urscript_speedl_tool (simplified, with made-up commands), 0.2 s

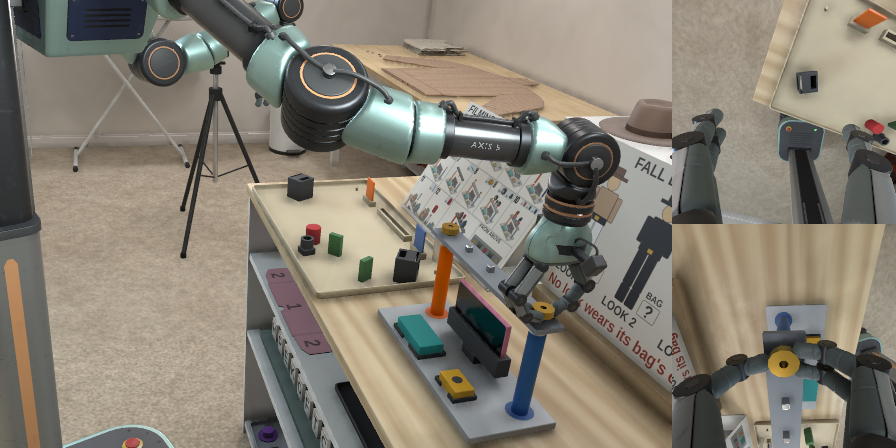R 314 471 791, -1 100 0, -94 -1 -34, 21, tips 0 -22 128, 12 17 129, -12 17 130. L -101 426 1588, 0 100 0, 61 0 -79, 126, tips 0 75 145, 12 -74 147, -12 -74 147. Base. Camera 643, 3 41 91, 100 -8 0

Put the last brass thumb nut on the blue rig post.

right: speedl(in_tool([0.000, -0.001, 0.003, -0.01, 0.00, -0.57]), a=5)
right: rq_move(197)
right: set_thumb([0.000, -0.019, 0.002])
right: set_index([0.000, 0.020, 0.003])
right: set_middle([0.000, 0.020, 0.003])
left: speedl(in_tool([0.001, 0.002, 0.000, 0.00, 0.00, 0.00]), a=5)
left: rq_move(0)
left: set_thumb([0.000, 0.000, 0.000])
left: set_index([0.000, 0.000, 0.000])
left: set_middle([0.000, 0.000, 0.000])
set_base([0.000, 0.000, 0.00])
